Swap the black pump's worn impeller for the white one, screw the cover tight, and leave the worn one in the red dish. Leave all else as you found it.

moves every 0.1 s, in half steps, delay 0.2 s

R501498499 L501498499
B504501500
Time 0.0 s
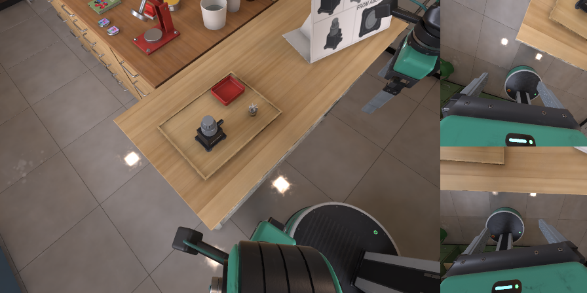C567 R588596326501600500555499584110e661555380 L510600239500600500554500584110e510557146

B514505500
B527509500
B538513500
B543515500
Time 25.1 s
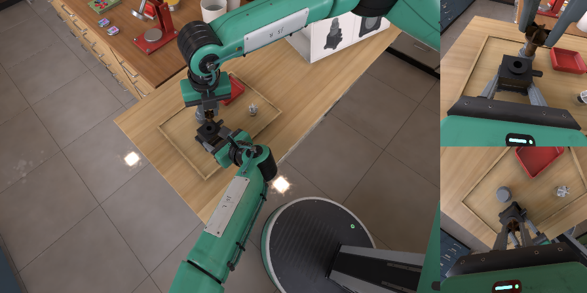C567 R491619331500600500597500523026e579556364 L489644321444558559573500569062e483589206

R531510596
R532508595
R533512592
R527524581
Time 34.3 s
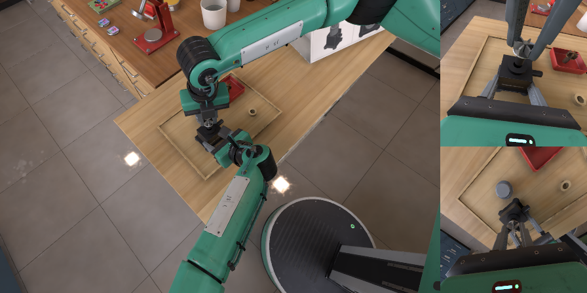C567 R488626324500600500597500522026e574560359 L489644321444558559573500569062e483589206

R501510499
R503510500
R503508500
R501508499
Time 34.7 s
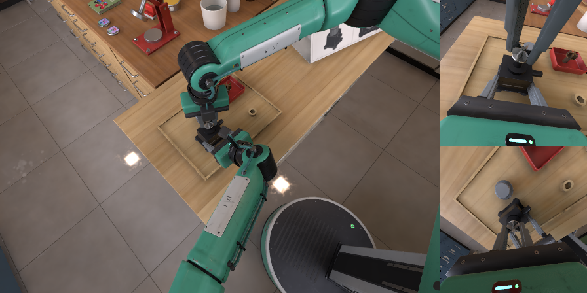C567 R488629324500600500597500522026e574562359 L489644321444558559573500569062e483589206

R501508499
R503508500503498500500
R503510500
R503510500500500500500
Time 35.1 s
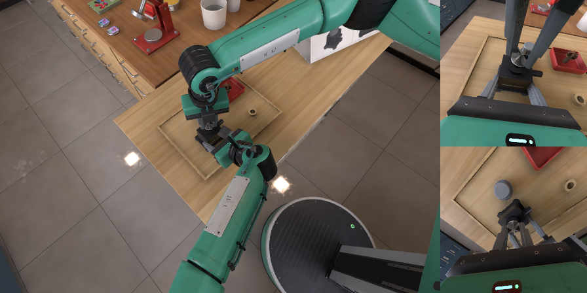C567 R488631324500600500597500523026e574563359 L489644321444558559573500569062e483589206

R503508500
R501508499
R501506499
hold
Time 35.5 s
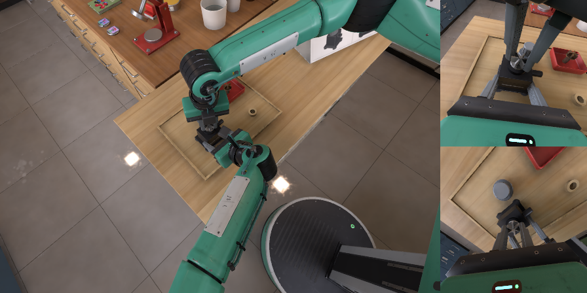C567 R488633324500600500597500523026e574564359 L489644321444558559573500569062e483589206

hold
R501498499
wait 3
R501498499500500500518
hold
hold
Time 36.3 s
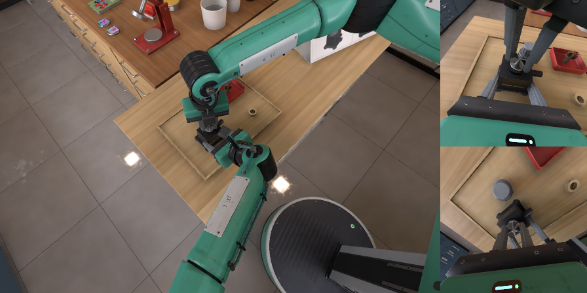C567 R488633324500600500597500523028e573564359 L489644321444558559573500569062e483589206

hold
R501492499500500500511
R503474500
R501462501501496501510
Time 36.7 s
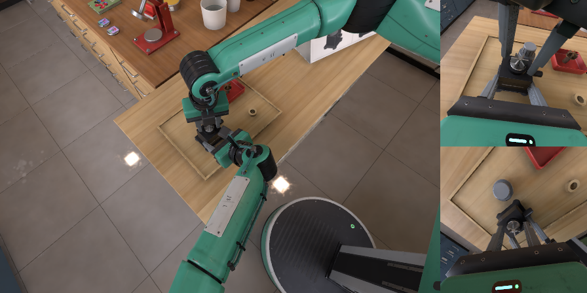C567 R488633324500600500597500523054e573564359 L489644321444558559573500569062e483589206

R498464510501486501500
R496472517500476500500
R493484522500470500500
R492494524500468500500
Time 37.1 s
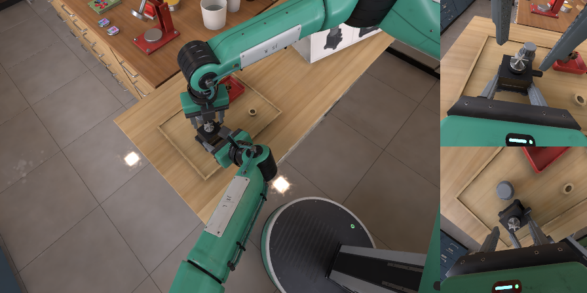C567 R488626325500600500595500530065e574560359 L489644321444558560573500569062e483589206

R493500525500466500500
R493502525501466499500
R490502525501466499500
R492502524500466500500
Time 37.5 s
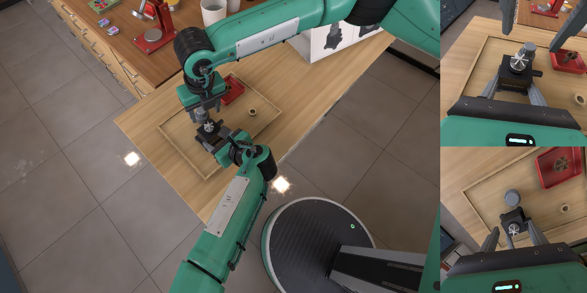C567 R486625330500600500586500550065e574561359 L489644321444558560573500569062e483589206

R492502524501466501500
R492502524501466501500
R493504522500468500500
R493510522500468500500
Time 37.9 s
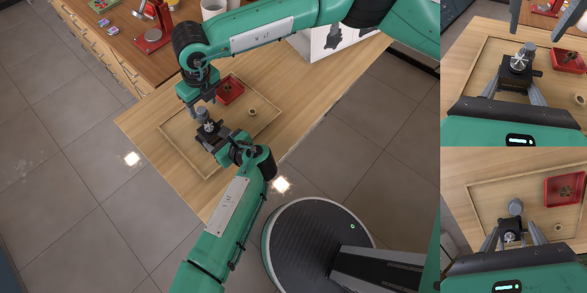C567 R483626337500600500568500574065e573562359 L489644321444558560573500569062e483589206

R493518520500470500500
R497522514501476501500
R500524506501484501500
R501520501500490500500
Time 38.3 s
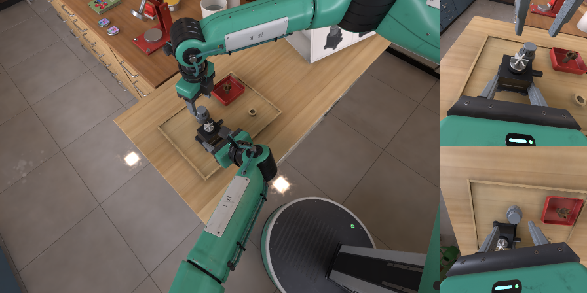C567 R482629341500600500550500586065e573564358 L489644321444558560573500569062e483589206

hold
hold
hold
R501520499
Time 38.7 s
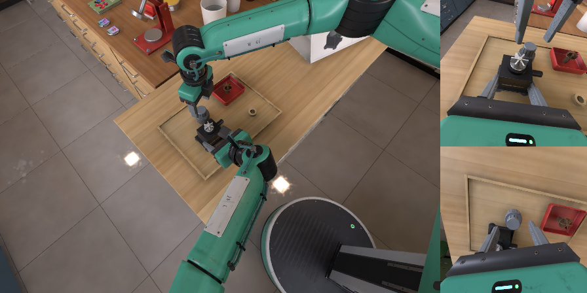C567 R481633342500600500542500591065e572566358 L489644321444558559573500569062e483589206

R501544499
R501554499
R501550499
R503540500
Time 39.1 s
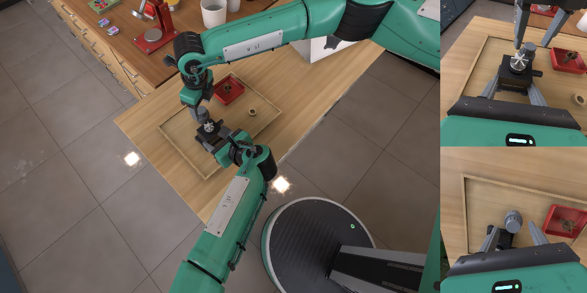C567 R481638342500600500543500590065e572569357 L489644321444558560573500569062e483589206

R501528499
R503514497
hold
hold
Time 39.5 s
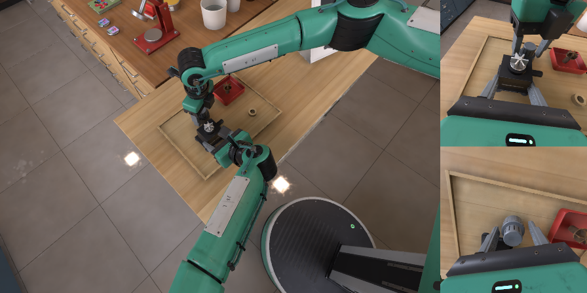C567 R481648342500600500543500590065e571574356 L489644321444558560573500569062e483589206

R501496499501500501469
hold
hold
hold
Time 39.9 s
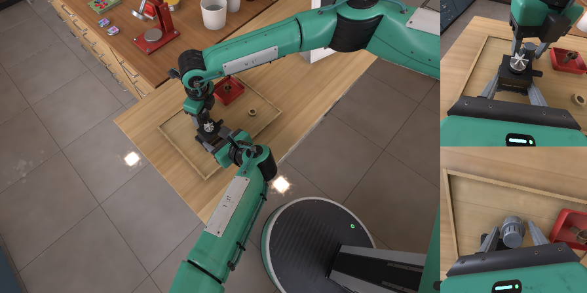C567 R481648342500600501543500590065e572574356 L489644321444558560573500569062e483589206

hold
hold
hold
hold
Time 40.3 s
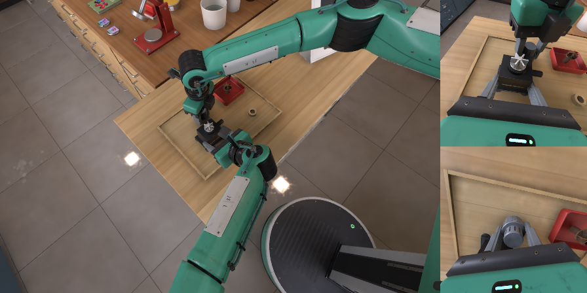C567 R481648342500600501543500590047e572574356 L489644321444558560573500569062e483589206

R501474499500496500500
R501448499500490500500
R504420499500480500500
R506406495500470500500
R511410474500460500500
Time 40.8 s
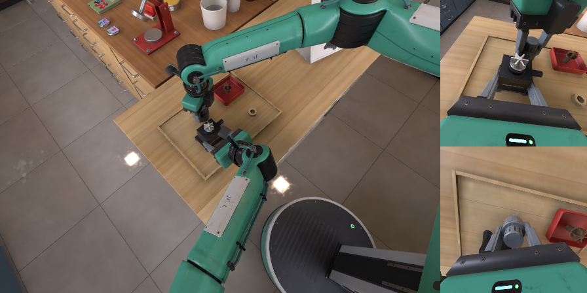C567 R481641342500600501537500593046e572569357 L489644321444558560573500569062e483589206

R521430449500454497500
R527462432500456497500
R529490428500462500500
R523502442500472500500
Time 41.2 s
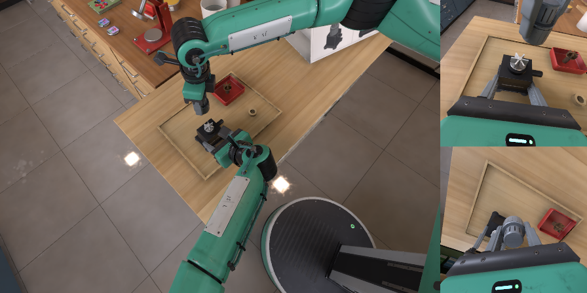C567 R484624335500600501507499600046e574561359 L489644321444558560573500569062e483589206

R516502461500484500500
R509502481499494499500
hold
hold
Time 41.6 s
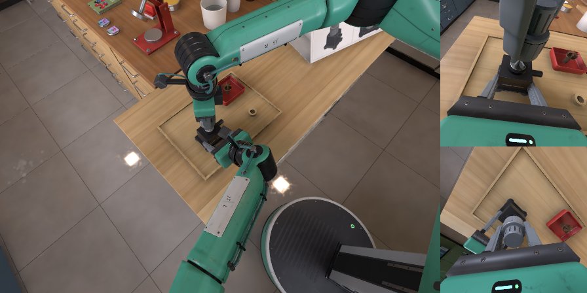C567 R488624324500600501489499599046e574561359 L489644321444558560573500569062e483589206

hold
R501508499
R501518499500498503500
R503524500
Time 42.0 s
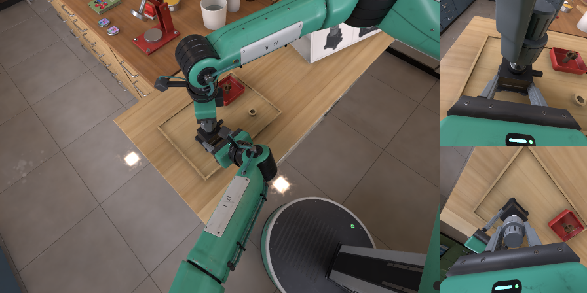C567 R488624323500600500489500599046e574562359 L489644321444558560573500569062e483589206

R503524500500500500500
R501520501
R501514499
R501510499
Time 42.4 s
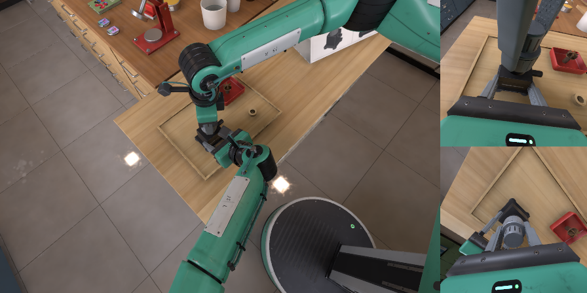C567 R488630324500600500488500599046e574565359 L489644321444558560573500569062e483589206

R501508499
hold
hold
R501500499500518500500
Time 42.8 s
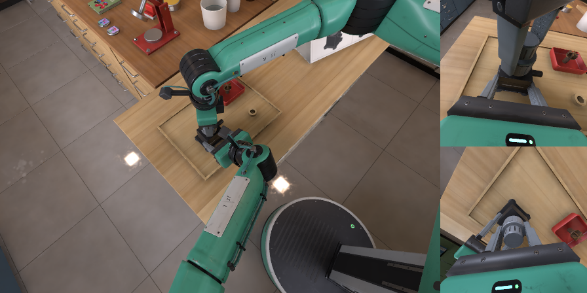C567 R488632324500600500488500599046e574566359 L489644321444558560573500569062e483589206

R501500499500540500500e496496496
R501500499500568500500
R501502499500594500500
R501502499500604500500
